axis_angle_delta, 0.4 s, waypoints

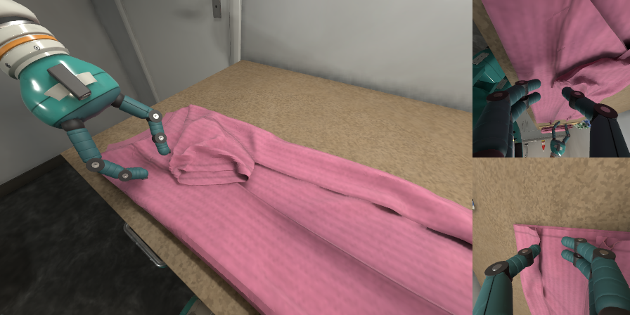R 340 -245 843, 41 -1 -91, -91 0 -41, 32, tips 0 -25 145, 12 24 147, -12 24 146. L 230 251 853, 13 -53 -84, 99 3 13, 32, tips 0 25 145, 12 -24 146, -12 -24 146. Base. Head 34 49. Camera 173 44 1042, 54 37 -75, 56 -83 0

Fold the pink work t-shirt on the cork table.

right position: -0.7 1.4 6.4; rotation: 0.01 1.00 0.00 15.2; gripper: 3.2; thumb: 0.0 0.0 0.0; index: 0.0 0.0 0.0; middle: 0.0 0.0 0.0
left position: 0.6 2.9 6.0; rotation: 0.31 0.92 -0.25 11.8; thumb: 0.0 0.0 0.0; index: 0.0 -0.1 0.0; middle: 0.0 -0.1 0.0
base: 0.0 0.0 0.0
